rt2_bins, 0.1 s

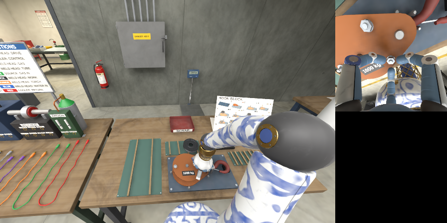R 366 -29 79, 0 0 -100, -84 -54 0, 27, tips 0 -21 132, 19 10 132, -18 11 133. Base. Camera 27 151 745, 80 0 -60, -1 -100 0

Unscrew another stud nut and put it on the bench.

0 128 128 125 128 128 128 207 128 128 128 128 128 128 128 128 128 128 128 128
